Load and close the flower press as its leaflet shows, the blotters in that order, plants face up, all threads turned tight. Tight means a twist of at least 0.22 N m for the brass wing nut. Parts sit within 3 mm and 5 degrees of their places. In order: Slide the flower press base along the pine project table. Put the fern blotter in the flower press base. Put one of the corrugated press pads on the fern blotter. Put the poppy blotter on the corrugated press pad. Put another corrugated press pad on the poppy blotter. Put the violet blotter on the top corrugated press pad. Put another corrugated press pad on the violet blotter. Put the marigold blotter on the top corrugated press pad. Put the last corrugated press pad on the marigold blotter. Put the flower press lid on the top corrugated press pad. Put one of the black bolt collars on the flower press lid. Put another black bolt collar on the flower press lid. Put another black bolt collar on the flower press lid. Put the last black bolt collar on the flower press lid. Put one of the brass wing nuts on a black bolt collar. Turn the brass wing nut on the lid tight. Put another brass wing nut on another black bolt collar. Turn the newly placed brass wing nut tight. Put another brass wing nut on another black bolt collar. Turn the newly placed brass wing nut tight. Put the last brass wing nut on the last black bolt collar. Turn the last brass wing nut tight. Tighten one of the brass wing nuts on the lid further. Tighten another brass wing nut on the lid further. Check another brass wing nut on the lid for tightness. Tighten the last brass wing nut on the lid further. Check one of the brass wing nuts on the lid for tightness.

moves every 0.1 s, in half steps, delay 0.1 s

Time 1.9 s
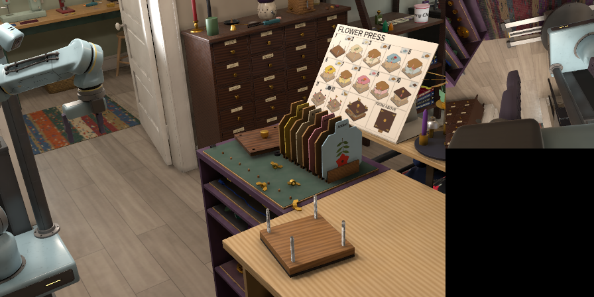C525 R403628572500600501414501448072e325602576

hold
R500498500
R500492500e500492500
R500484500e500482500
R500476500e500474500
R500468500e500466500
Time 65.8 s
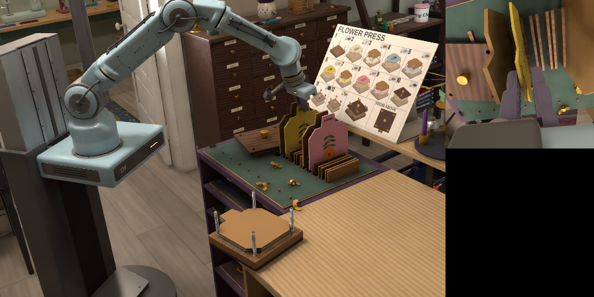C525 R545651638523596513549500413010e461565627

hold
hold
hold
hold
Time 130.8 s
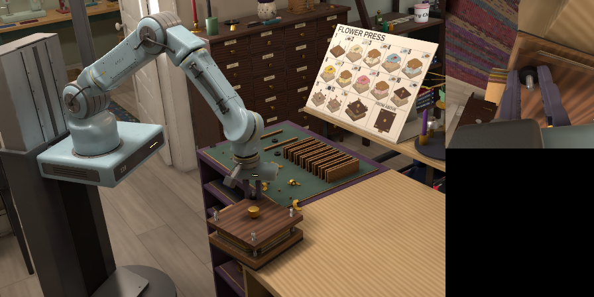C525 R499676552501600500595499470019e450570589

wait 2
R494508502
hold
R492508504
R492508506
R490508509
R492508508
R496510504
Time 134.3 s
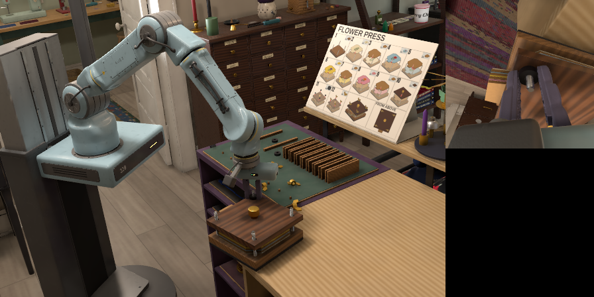C525 R499676552501600498595499469019e451570590

R505508510
R507508512
R511508511
hold
R508508508502500498500
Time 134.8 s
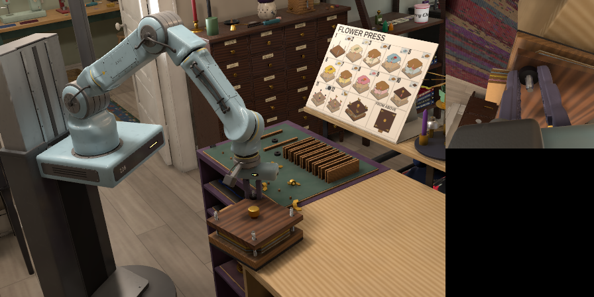C525 R499676552500600498595499468019e451570590

R504506506
R502504504502502500500
R500500502
R498502500502502498500
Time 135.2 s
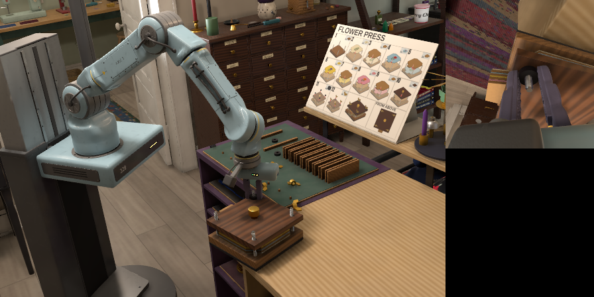C525 R499676552500600499594500467019e451570590

R498504498
R496506496500502500500
hold
R498508498
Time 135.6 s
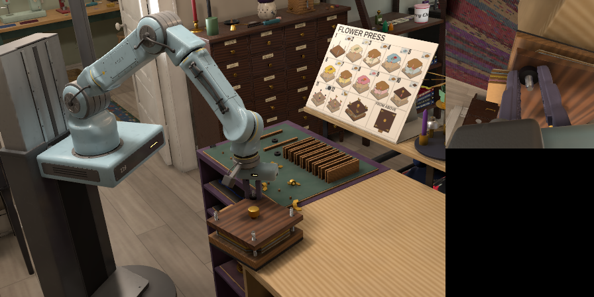C525 R499676551501600499594499466019e450570589

hold
R500508496
R502508496
hold
R502506492
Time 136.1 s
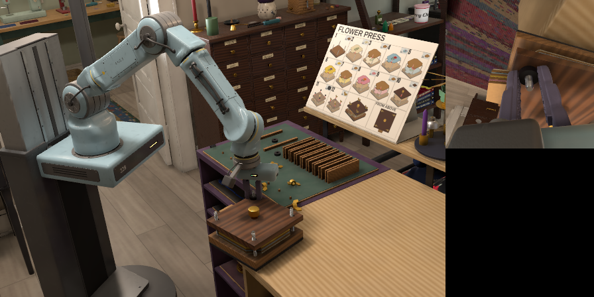C525 R499676551501600499594499466019e450570589

R504506492
R503508490
R503506488
R501504488
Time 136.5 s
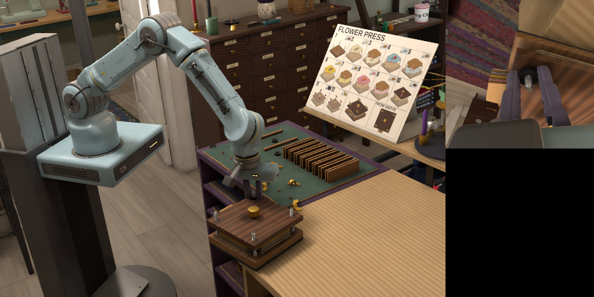C525 R499676551500600500594500466019e451571589

R500502492498498498500
R498500494
R496502498
R496504502498498500500
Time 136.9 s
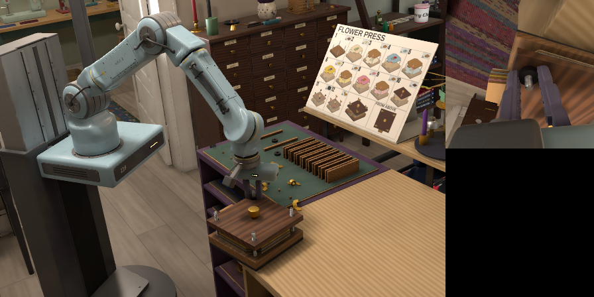C525 R499676551501600500594499467019e450570588

R496506502
R498506502
R498506502
hold
R500508502
R498508500
R496508498
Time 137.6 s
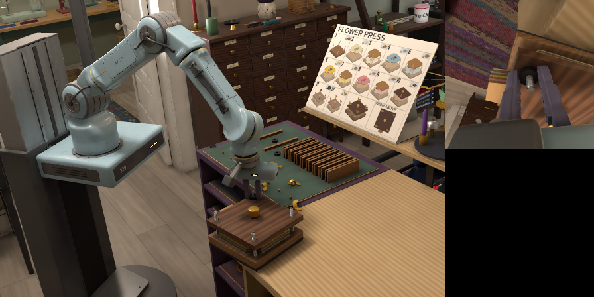C525 R499676552501600499595499468019e450570589

hold
R496508496
R494508496
R492508494
R490508495
R488508493
R484508493
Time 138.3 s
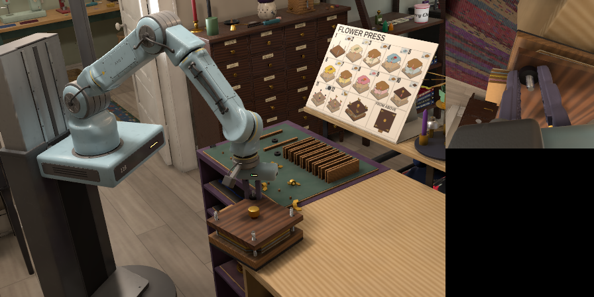C525 R499676551501600499595498469019e450570588

R488508495500500502500
R500500500500500500500
hold
hold
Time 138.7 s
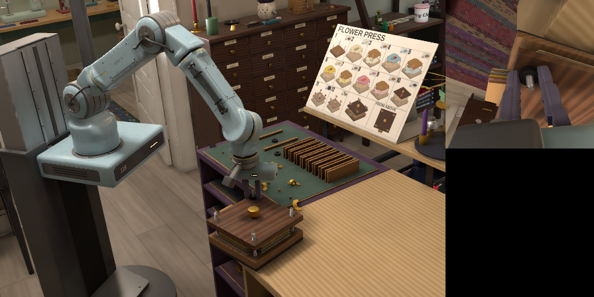C525 R499676551502600499595498469019e449570588

R498502498
hold
R498502498500500500511
hold
hold
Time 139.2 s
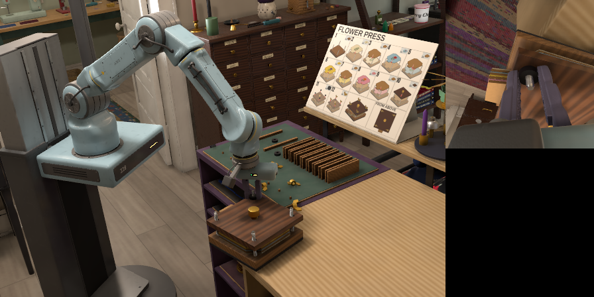C525 R499675551502600499595498469022e449570588

hold
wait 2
R498490500
R496476502
R498462502
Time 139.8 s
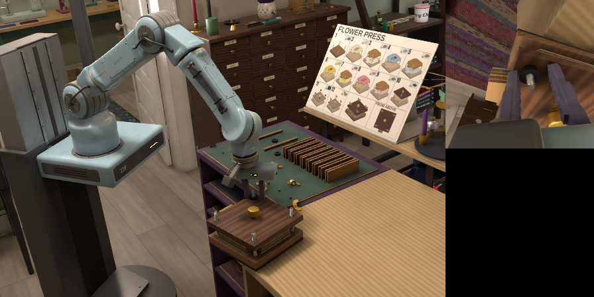C525 R498675551502600499595498469030e449569588

R502458504500502502500
R511470515502508502500
R522488535502514500500
R540498566502526502500
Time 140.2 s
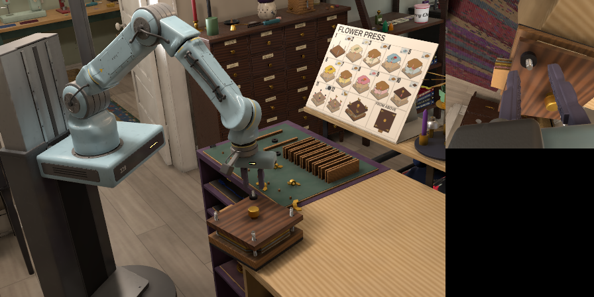C525 R499667553501600500594499466030e447565591

R553498593502538502500
R556500611502542502500
R552500617502544502500e539502586
R548500620502546504500e537504590
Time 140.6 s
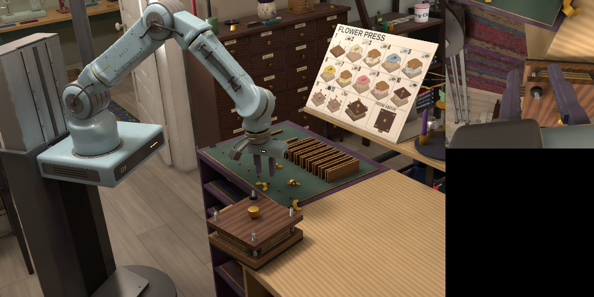C525 R509667571500600501583500444030e454564603

R544502618500544504500e531506588
R536506618500544502500e525506587
R530510621500544502500
R527514625498546500500
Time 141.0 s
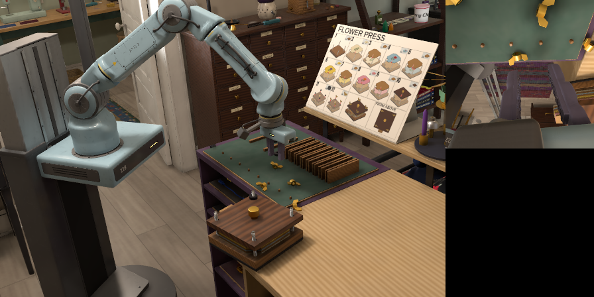C525 R518667597499600502560503420030e461565623

R523520623498544500500
R519532623498544500500
R514546621498544500500
R508558614498540498500
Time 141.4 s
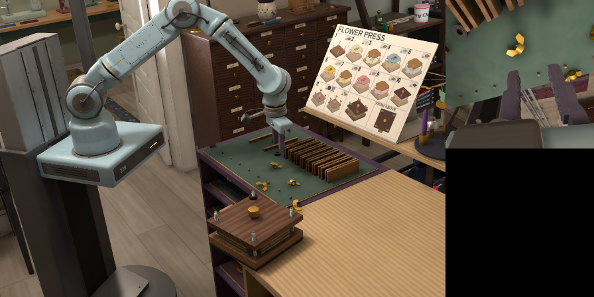C525 R523672624499600502530502405030e464568642

R503558596498534498500e510542580
R500546568500526498500e507534560
R500528542500516498500
R499514518
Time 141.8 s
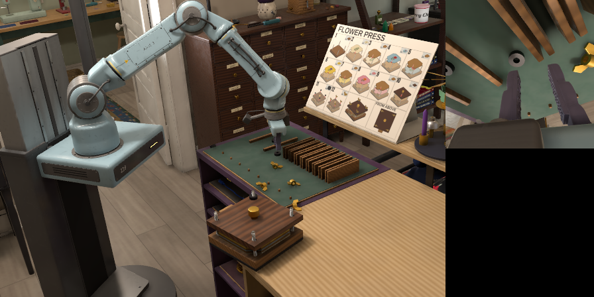C525 R524684646500600501504501400030e466577659

R500504506
hold
hold
hold
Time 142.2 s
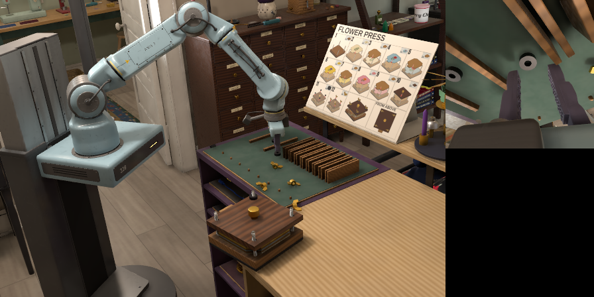C525 R524685648501600500501500400030e466578661

R500518502
R500534506
R500534502
R500522498
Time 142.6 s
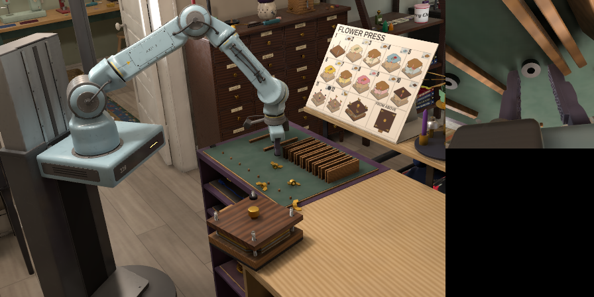C525 R524690649500600501501501400030e468580661

R500512496
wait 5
R500502502
hold
hold
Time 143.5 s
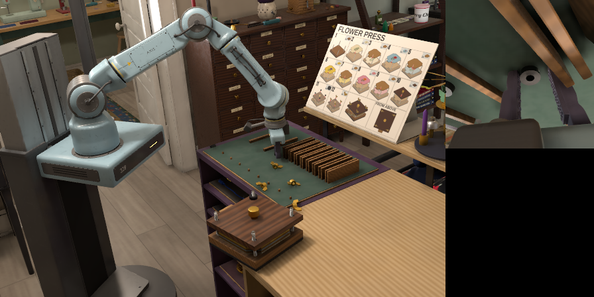C525 R524692648501600500501500400030e469582661

R500502502500500500470
hold
hold
hold
hold
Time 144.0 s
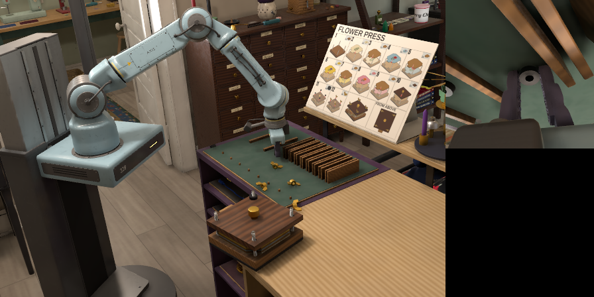C525 R524692648501600500501500400021e469582661

hold
hold
hold
R500490500
R500476500
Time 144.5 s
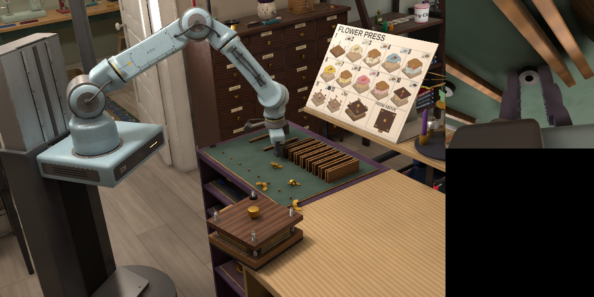C525 R524692648501600500501500400020e469582661

R500456500
R500438498
R503432490500498500500
R507434478500494500500
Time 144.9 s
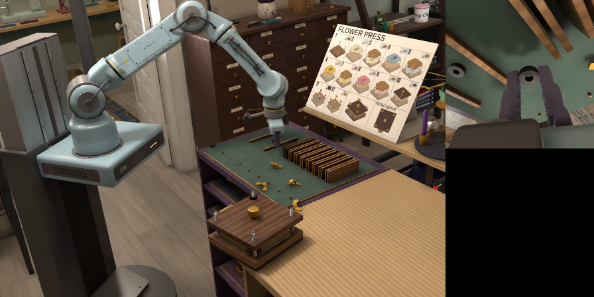C525 R524681648501600500501500400020e466576661

R515454451500488502500
R524468425500484502500
R527484404500480502500
R523492401500478502500e519516435
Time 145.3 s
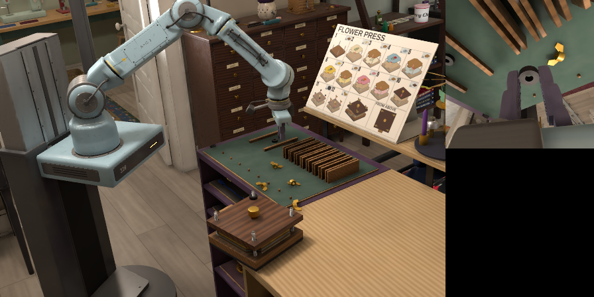C525 R528672635500600500511500401020e464571653

R521496397500478502500
R518498395500476500500
R514496393502476500500
R510496395502476500500
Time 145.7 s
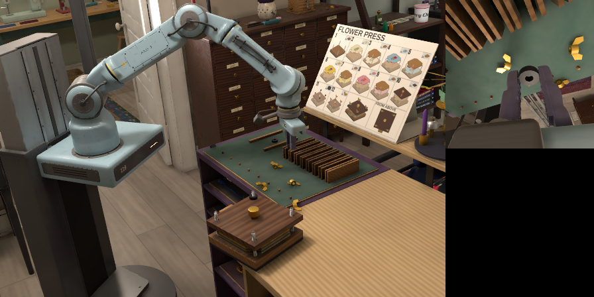C525 R533671613499600501529501404020e468575638

R504496396500476500500
R498494396500476500500
R492494394500474500500
R486496393502472500500
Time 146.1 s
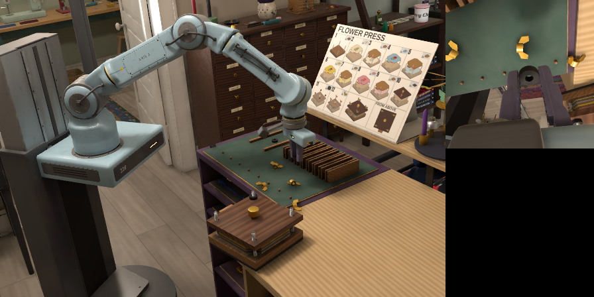C525 R533669590498600501546501411020e469579622

R481496401502474500500e491516436
R473494399500474500500
R465496400500472500500
R457496402500472498500
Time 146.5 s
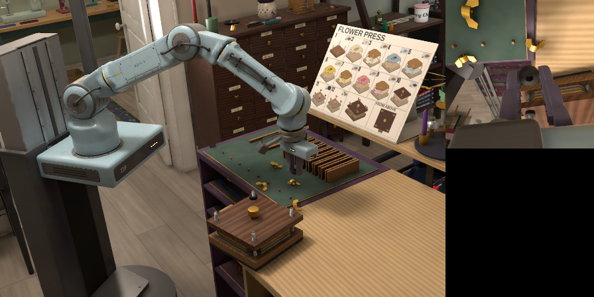C525 R528668568498600501563502422020e466582607

R447496411500472498500
R438494417500472500500
R424494426500474500500
R416494436500476498500
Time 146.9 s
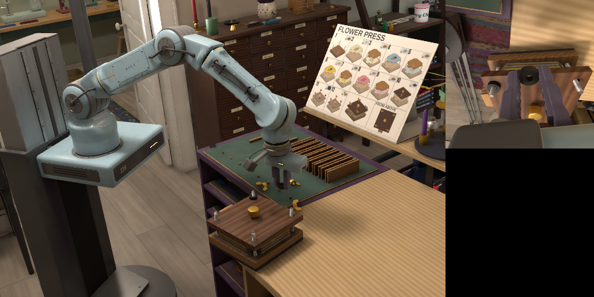C525 R516668548499600501578502437020e459581593

R409494445500476498500
R407496455500478500500
R404496461500478500500e451460475
R402496465500480500500
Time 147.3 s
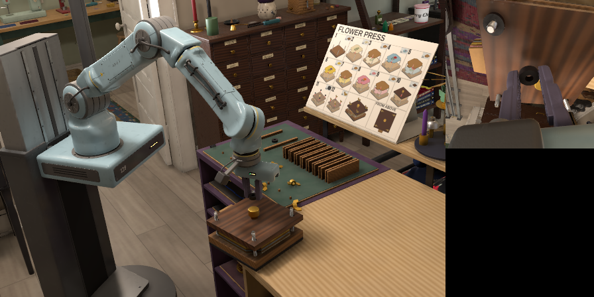C525 R496667537500600501588501452020e448572584

R402498469500482500500
R406500473500482500500
R435508483498488500500
R470516494500494500500
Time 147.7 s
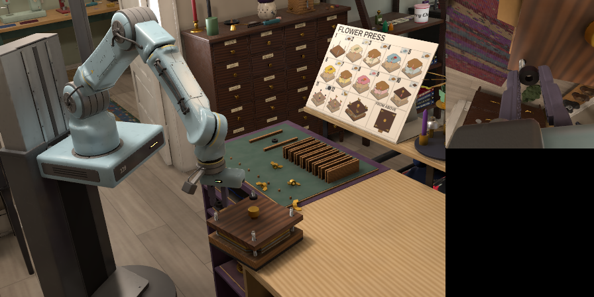C525 R475666530500600500594500465020e436564579

R494514498
hold
hold
hold
R500500500
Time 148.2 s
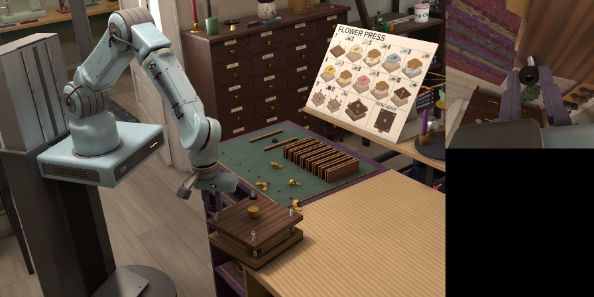C525 R474669530500600500594500466020e434564577

R502502500
R504506500
R506508500500500498500
R504510500
R500512500
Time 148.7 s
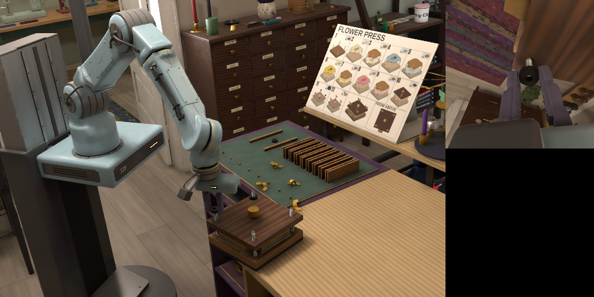C525 R474670530500600500594500466020e435565577

R500512500
R500512500
R500512500
R500512500
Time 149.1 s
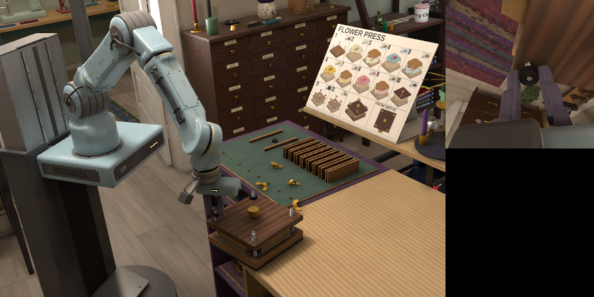C525 R474672529501600500594499466020e435566576

R500510500
R500510500
R500512500
R500510500
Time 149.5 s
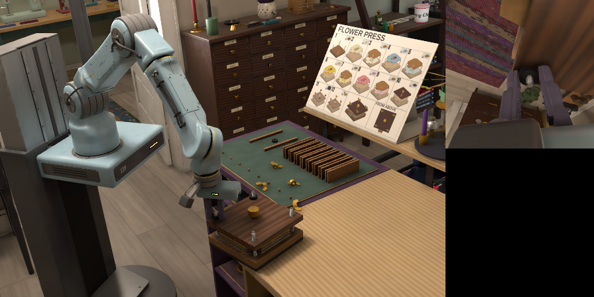C525 R474674529501600500594499466020e436567575

R500506500
hold
hold
R500502500500500500510
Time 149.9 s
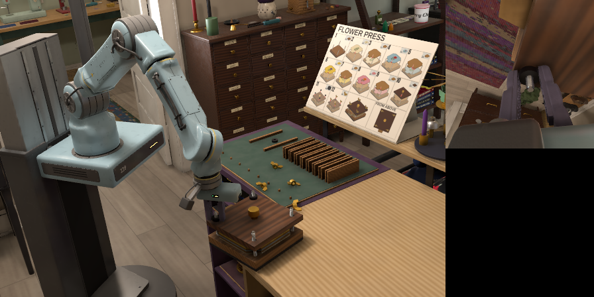C525 R474676529501600500594499466020e436568575

hold
hold
hold
hold
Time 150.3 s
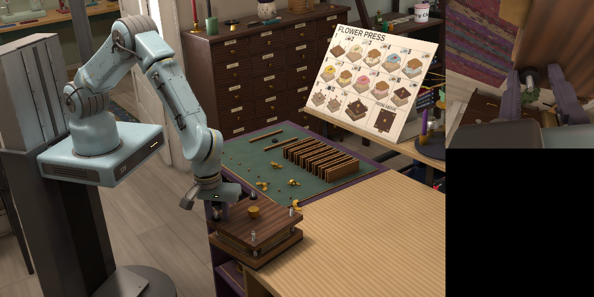C525 R474676529501600500594499466030e436568575

hold
R498492500
R496478502
R496462502
R500456502
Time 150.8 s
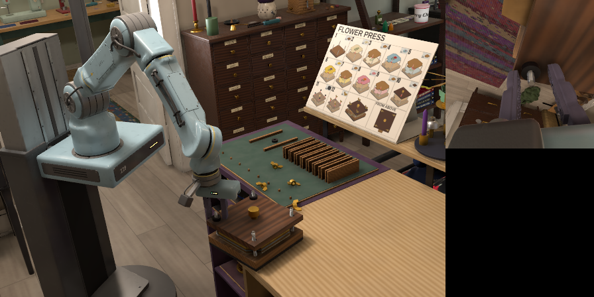C525 R474672530501600500594499466030e435567575

R515470513500504500500
R534488530500512500500
R557494559502520500500
R576492582502528498500e549494559
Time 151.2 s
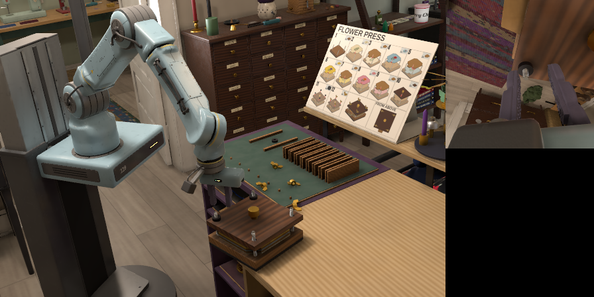C525 R479667534501600500592499461030e436563579

R583490596500532498500e554494573
R586492606500534498500e550494579
R578494610500534498500e544496580
R572494610500534498500e540496580
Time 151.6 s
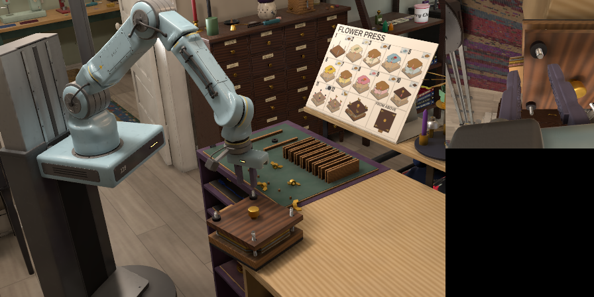C525 R497665556503600501580498440030e446562594

R568496615500536496500e539498584
R562500617500536496500
R554506615500534496500
R548508616500534496500
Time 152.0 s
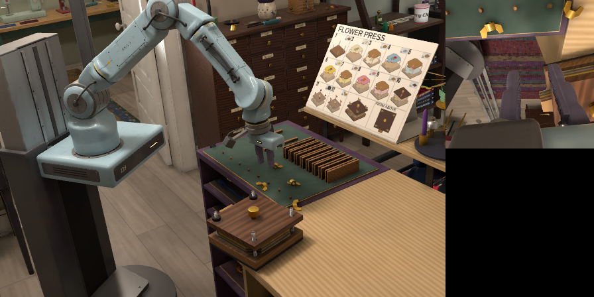C525 R511665581505600499561496421030e455561612

R544512620500534496500
R538514620500534494500
R532520620502534494500e515512595
R529522625502536494500
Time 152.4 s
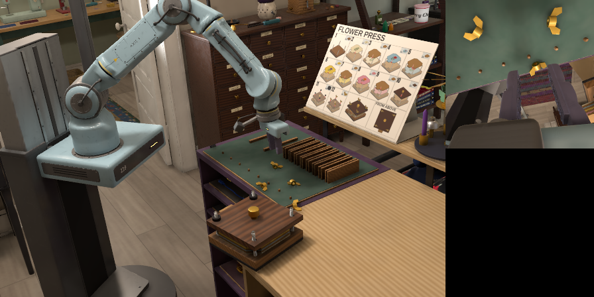C525 R520667607509600498539495408030e459562631

R523526625500534492500
R519528623499534490500
R512532622501534490500
R509534626503534490500
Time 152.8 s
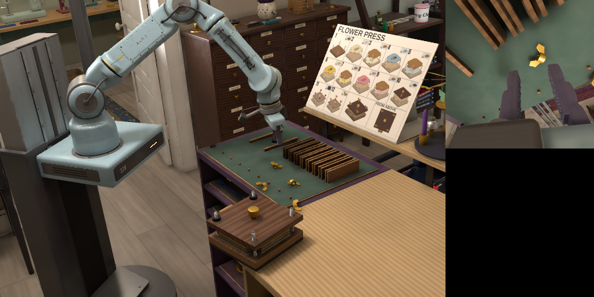C525 R525673635514599495513494401030e461566652

R503536626505534488500
R499534622505534486500
R494532608505530488500
R491528597505524490500
